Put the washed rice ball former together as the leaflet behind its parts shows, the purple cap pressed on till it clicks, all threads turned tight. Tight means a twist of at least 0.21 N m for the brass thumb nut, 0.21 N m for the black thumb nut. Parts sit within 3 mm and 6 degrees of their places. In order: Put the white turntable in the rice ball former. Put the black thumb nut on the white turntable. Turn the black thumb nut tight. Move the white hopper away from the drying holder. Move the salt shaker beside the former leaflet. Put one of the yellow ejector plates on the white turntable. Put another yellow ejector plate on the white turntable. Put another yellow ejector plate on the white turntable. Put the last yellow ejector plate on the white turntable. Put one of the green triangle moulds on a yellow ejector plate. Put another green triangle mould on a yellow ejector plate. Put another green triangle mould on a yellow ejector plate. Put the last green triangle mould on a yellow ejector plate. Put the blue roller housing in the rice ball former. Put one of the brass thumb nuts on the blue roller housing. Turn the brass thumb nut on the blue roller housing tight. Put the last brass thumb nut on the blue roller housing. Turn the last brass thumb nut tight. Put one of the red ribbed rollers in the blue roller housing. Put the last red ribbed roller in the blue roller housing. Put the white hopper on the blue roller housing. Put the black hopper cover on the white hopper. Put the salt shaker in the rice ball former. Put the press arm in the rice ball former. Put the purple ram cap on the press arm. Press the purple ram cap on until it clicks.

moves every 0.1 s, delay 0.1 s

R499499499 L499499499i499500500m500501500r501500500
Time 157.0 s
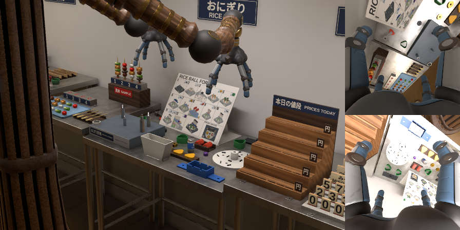C518 R562624732500600500448500586195t500390679i609500679m500609679r391500679e526563634 L478625860500600500552500414195t500610679i610500679m500390679r390500679e461562757

R495499493500501500500 L493499498500499500500t500494500i494500500m500506500r506500500
R490499482500504500500 L483498497500498500500t500488500i488500500m500512500r512500500
R485499469500507500500 L471497496500497500500t500489500i488500500m500512500r512500500
R480499459500508500500 L462497494500495500500t500491500i489500500m500511500r511500500
R476499451500510500500 L456497493500494500500t500494500i489500500m500511500r511500500
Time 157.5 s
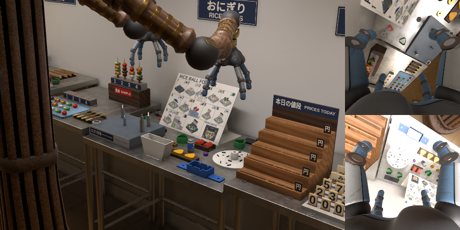C518 R558624722500600500455500589195t500390679i609500679m500609679r391500679e524567626 L469624859500600500555500416175t500598679i597500679m500403679r403500679e460564755

R473500446500511500500e476521456 L453497493500494500500t500495500i489500500m500511500r511500500e494508499
R472500443499512501500e472519455 L455497494500494500500t500495500i489500500m500511500r511500500e496505500
R473500443499512501500e468519458 L461498495500495500500t500493500i489500500m500511500r511500500e503496501
R473501445499512501500e466518461 L468498497499496501500t500492500i489500500m500511500r511500500e506491502
R474500447498511501500e476502456 L475498497499497501500t500491500i489500500m500511500r511500500e503496503
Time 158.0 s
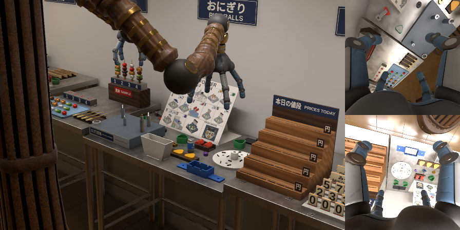C518 R543624692501600502476499597195t500390679i609500679m500609679r391500679e507579600 L446623855501600501564500423149t500588679i581500679m500419679r419500679e458568753

R475500448498511501500e490480445 L483499498500498501500t500491500i488500500m500512500r512500500
R474500445499511501500e496462435 L492500499t500491500i488500500m500512500r512500500
R473500443499511502500e496451433 Lt500491500i488500500m500512500r512500500
R473500443499512502500e485458440 L499499499500499500500t500491500i488500500m500512500r512500500
R472499443499512502500e467477450 Lt500491500i488500500m500512500r512500500
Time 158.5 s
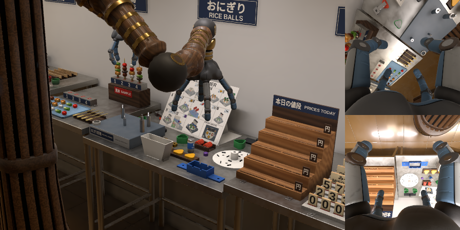C518 R529624662502600500497500600195t500390679i609500679m500609679r391500679e497568567 L440622855500600500566500425118t500574679i564500679m500436679r436500679e458567753

R472499443500512502500e452489455 Lt500488500i488500500m500512500r512500500
R474499449500511502500 Lt500488500i487500500m500513500r513500500
R480500462499508501500 Lt500488500i487500500m500513500r513500500
R486500473499505501500 Lt500487500i489500500m500512500r512500500
R489500476499505501500 Lt500487500i494500500m500506500r506500500
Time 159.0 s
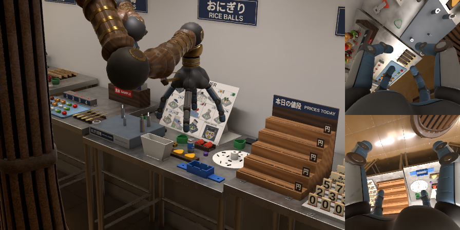C518 R517624636501600501517499599195t500390679i609500679m500609679r391500679e473560543 L440622854500600500566500425082t500557679i545500679m500455679r455500679e459567753

R489500477499505501500e488476481 Lt500487500i496500500m500504500r504500500
R487499476499505501500e502452474 Lt500497499i495500499m500505499r505500499
R486499474500505500500e507438473 Lt500491496i484500494m500515494r515500494
R486499475500505500500e507438477 Lt500496500i499500500m500500499r500500499
R487498476500505500500e506441483 Lt500493499i494500498m500506498r506500498
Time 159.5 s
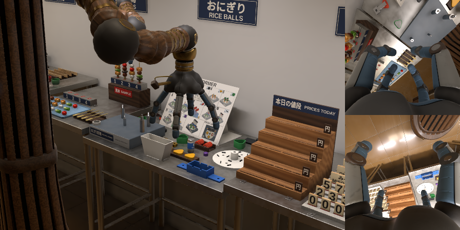C518 R511625623500600500526500596195t500390679i609500679m500609679r391500679e467541530 L440622854500600500566500425054t500542677i533500676m500467676r467500676e459567753

R488498477500505501500e505445487 Lt500489497i489500495m500512495r512500495
R491499484500504501500e504463493 Lt500500501i506500502m500495502r495500502
R495499494e503485498 Li509500503
hold
hold
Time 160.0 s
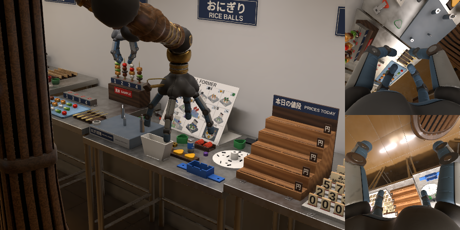C518 R506624614500600500533500594195t500390679i609500679m500609679r391500679e468518524 L440622854500600500566500425054t500538679i537500678m500464678r464500678e459567753

Lt500501500
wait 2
R498499501 L497500501
hold
R498499501
hold
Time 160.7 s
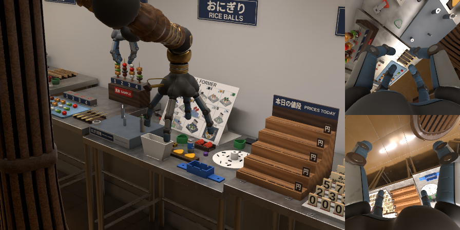C518 R506624614500600500533500594195t500390679i609500679m500609679r391500679e468518525 L440622855500600500566500425059t500540679i539500679m500461679r461500679e458567754

hold
R498500500 L498500500
R498504500e501505500 L498505500e500505501
R498511501e502513501 L498512500e500512501
R499518501e502519501 L498519501e500518501
R499523500e502523501 L499524501e499521500
R499523500e502523501 L499524500e499521500
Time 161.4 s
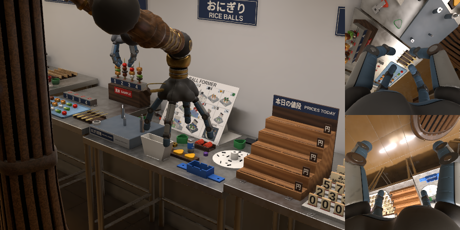C518 R506630615500600500533500594195t500390679i609500679m500609679r391500679e468523525 L439628855500600500566500425059t500540679i539500679m500461679r461500679e458572754

R498519501e502520501 L499520500e500519500
R498517501e502519501 L498518500e500518501
R498518500e502519500 L498518500e500518501
R499517500e502518500 L499518501e501519501
R499518500e502520500 L499519501e501520501
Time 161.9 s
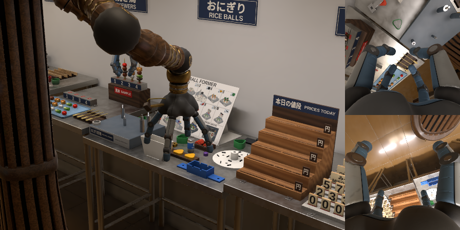C518 R506642615500600500533500594195t500390679i609500679m500609679r391500679e468535525 L439640854500600500566500425059t500540679i539500679m500461679r461500679e458583753

R499520501e502521501 L499520500e500521501
R498519501e501520501 L498519500e500520500
R498513500e501516500 L498514500e501517501
R498506500e501509500 L498507500e502510502
hold
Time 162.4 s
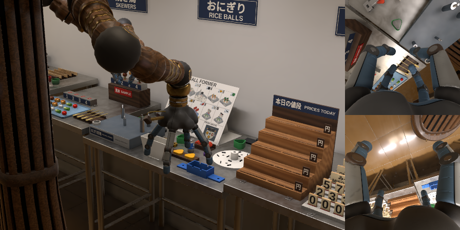C518 R506652615500600500533500594195t500390679i609500679m500609679r391500679e468545525 L439650855500600500566500425059t500540679i539500679m500461679r461500679e458594754

hold
hold
hold
hold
B500500496
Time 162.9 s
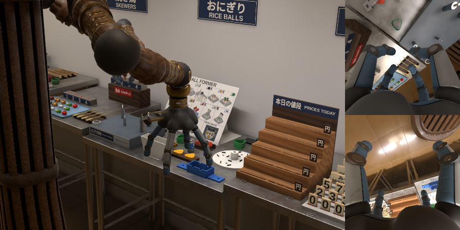C518 R506652615500600500533500594195t500390679i609500679m500609679r391500679e468546525 L439650855500600500566500425059t500540679i539500679m500461679r461500679e459595754

B501499488
B502498477
B503496467
B504495457
B505495448
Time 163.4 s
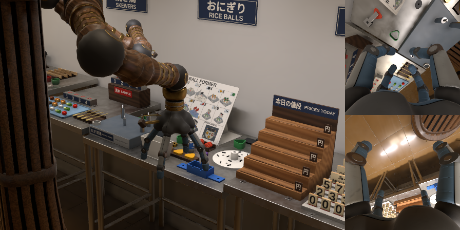C518 R502652604500600500540500591195t500390679i609500679m500609679r391500679e459546519 L456650849500600500560500420059t500540679i539500679m500461679r461500679e465595748

B505494440
B505493434
B506493430
B506493426
L499500501 B506492423
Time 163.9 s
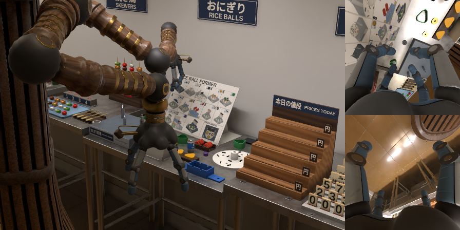C518 R487652575500600500562500579195t500390679i609500679m500609679r391500679e426546504 L502650824500600500538500407059t500540679i539500679m500461679r461500679e485595725

B506492423
B506492424
R499499501 B506493427
B506493431
B505494437
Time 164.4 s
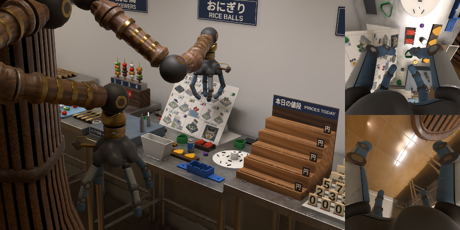C518 R460652547500600500582500557195t500390679i609500679m500609679r391500679e380546497 L546650781500600500510500400059t500540679i539500679m500461679r461500679e502595691

B505494444
B504495452
B503496461
B502497471
B502498481
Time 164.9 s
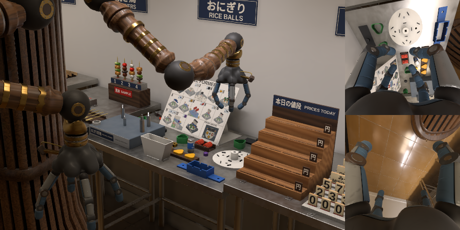C518 R438652534500600500591500541195t500390679i609500679m500609679r391500679e348546500 L567650747500600500491500400059t500540679i539500679m500461679r461500679e507595666

B501500492
hold
hold
hold
hold
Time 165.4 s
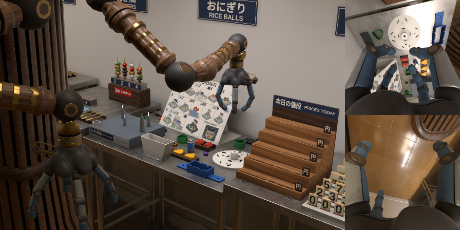C518 R436652533500600500592500539195t500390679i609500679m500609679r391500679e343546501 L570650743500600500488500401059t500540679i539500679m500461679r461500679e507595662

L499504499
L500512498
L501526497500501500500
L502539496500502500500
R500499502 L501548495500503500500
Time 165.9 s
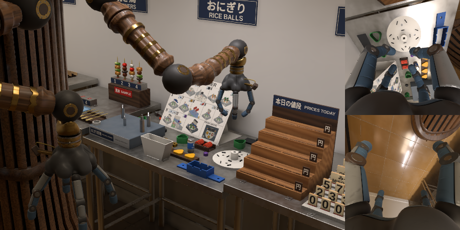C518 R436652533500600500592500539195t500390679i609500679m500609679r391500679e343546501 L570659741500600500487500401059t500540679i539500679m500461679r461500679e505597661

L501551495500504499500e487515504
L501548495500503499500
L501542495500502499500
L501535496500502499500
L500529498
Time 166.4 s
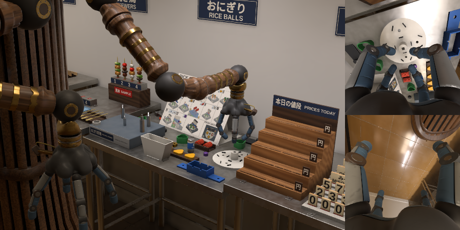C518 R436652533500600500592500539195t500390679i609500679m500609679r391500679e343546501 L571685738500600500482500402059t500540679i539500679m500461679r461500679e499605664

L500522499499501500500
L499515500
L499509500
L500504501500500499500
L500501501
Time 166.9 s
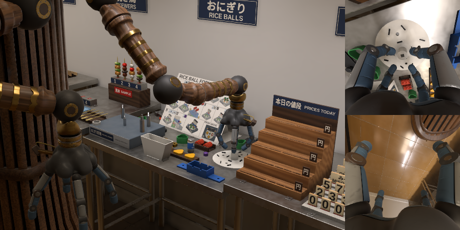C518 R436652533500600500592500539195t500390679i609500679m500609679r391500679e343546501 L571694737500600500481500402059t500540679i539500679m500461679r461500679e497609667

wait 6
L500500500
hold
hold
hold
L499506501t500495500i495500500m500504500r504500500
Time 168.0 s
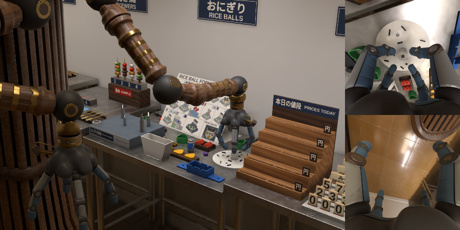C518 R436652533500600500592500539195t500390679i609500679m500609679r391500679e344546501 L572694737500600500481500402059t500540679i539500679m500461679r461500679e496609667

L499513500
L499515500t500495500i495500500m500505500r505500500
L500512501t500495500i495500500m500505500r505500500
L499508501t500495500i495500500m500505500r505500500
L499505501t500495500i495500500m500505500r505500500
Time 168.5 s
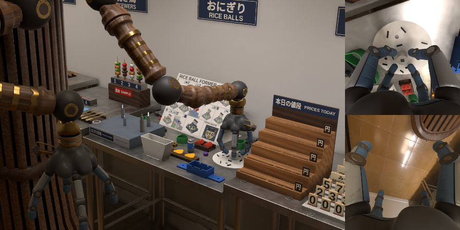C518 R436652533500600500592500539195t500390679i609500679m500609679r391500679e344546501 L572700737500600500481500402048t500534679i534500679m500466679r466500679e496610669

Lt500495500i495500500m500505500r505500500
Lt500495500i495500500m500505500r505500500
Lt500495500i495500500m500505500r505500500
Lt500495500i495500500m500505500r505500500
Lt500495500i495500500m500505500r505500500
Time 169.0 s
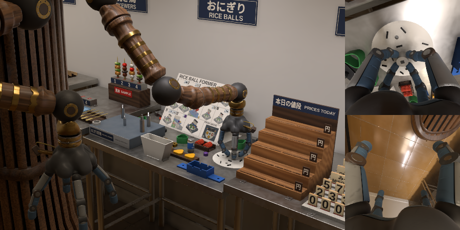C518 R436652533500600500592500539195t500390679i609500679m500609679r391500679e343546501 L572702737500600500481500402033t500526679i527500679m500473679r473500679e495611669

Lt500501500i494500500m500505500r505500500
Lt500498499i498500499m500502499r501500499
Lt500488494i484500491m500515492r515500492
Lt500479489i473500483m500526484r526500484
L499495501t500480489i472500483m500527484r527500484e503496497
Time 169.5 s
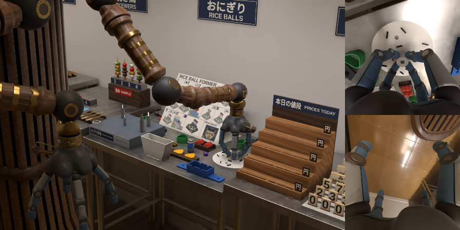C518 R436652533500600500592500539195t500390679i609500679m500609679r391500679e344546501 L572702737500600500481500402026t500523679i523500679m500477679r477500679e495611669

L499487502t500480488i471500482m500528482r528500483
L496476503t500478487i469501480m501532480r531500480
L489467507t500476485i465501477m501535477r534500477
L477463513t500475484i464501475m501536475r536500475
L465463521
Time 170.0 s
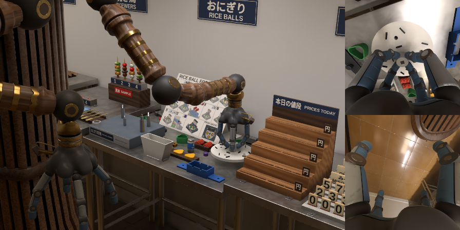C518 R436652533500600500592500539195t500390679i609500679m500609679r391500679e343546501 L568690739501600500481500402024t500522678i522499678m500477678r478500678e495609666

L457465526500500501500r535500476e492504496
L452468528e493505499
L450472529e492507503
L449473530e493509507
L449474530e506498503
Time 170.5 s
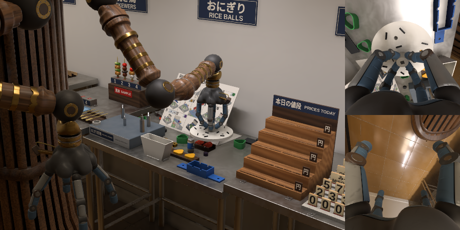C518 R436652533500600500592500539195t500390679i609500679m500609679r391500679e344546501 L543673753501600500481500402024t500522678i522499678m499477678r478500678e490612664

L448476531e526479497
L447478531e537471500
L447480531e537474508
L446482532e536477517
L445483533e536479526
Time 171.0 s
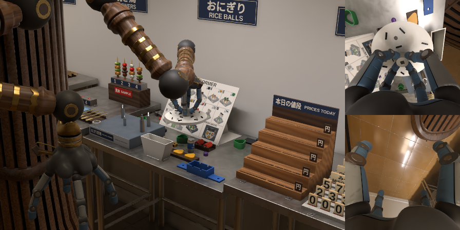C518 R436652533500600500592500539195t500390679i609500679m500609679r391500679e344546501 L515660769501600500480500402024t500522678i522499678m499477678r478500678e502603666

L444485533e535481535
L444488533e530487542
L444490533e516503547
L444492533i464502475m502536475e501517551
L444495533500501501500e493523553
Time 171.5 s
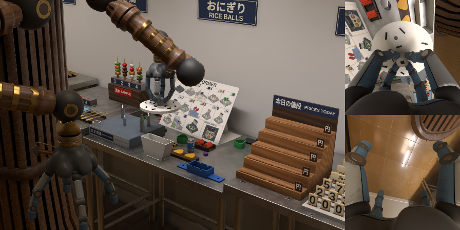C518 R436652533500600500592500539195t500390679i609500679m500609679r391500679e343546501 L484653786500600500481500402024t500522678i522499678m499477678r478500678e518597687

L444497533e488523554
L444501532e483523554
L445505531e482519552
L449512528e494503550
L457518525e507485548
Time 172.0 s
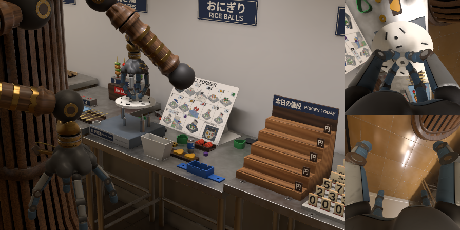C518 R436652533500600500592500539195t500390679i609500679m500609679r391500679e344546501 L453655803500600499480499402024t500522678i522499678m500477678r478500678e511609719

L470524518e513478538
L483527511e508487521
L493523505e502498505
L498517501e500502496
L500509500e500501495
